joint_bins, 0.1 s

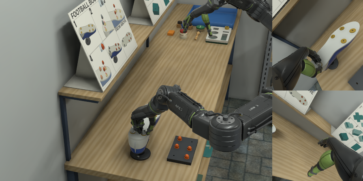R joints 101 52 -65 112 -103 100 -124, 468 -213 361, 0 0 -100, 100 0 0, 96, tips 15 -12 123, 21 106 124, 4 106 125, -13 107 122, -28 104 102. L joints 87 68 -92 108 66 -55 39, 515 300 141, -1 0 -100, -99 17 1, 15, tips 15 -31 124, 24 -62 125, 6 -61 124, -10 -42 57, -22 -42 53. Torso joints 408. Base. Camera 21 1531 1074, 34 -80 -49, -92 -39 0

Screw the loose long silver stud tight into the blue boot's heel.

128 128 128 128 128 128 128 255 128 128 128 128 128 128 128 128 128 128 128 128 128 128 128 127 123 129 130 118 112 155 45 128 128 128 128 128 128 128 128 128 128 128 129 128 128 128 128 128 128 128
